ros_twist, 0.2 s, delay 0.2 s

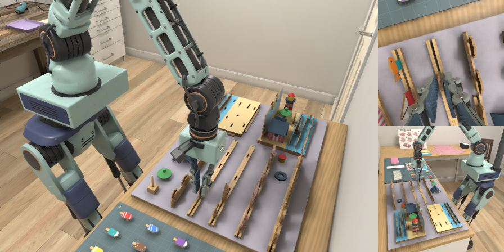R 503 -78 64, 0 0 -100, -100 0 0, 13. Base. Camera 718 -564 662, -37 71 -60, 88 47 1

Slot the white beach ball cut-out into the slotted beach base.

twist: {linear: {x: 0.000, y: 0.000, z: 0.000}, angular: {x: 0.00, y: 0.00, z: 0.00}}
gripper: {position: 0.000}
cmd_vel: {linear: {x: 0.000, y: 0.000}, angular: {z: 0.00}}
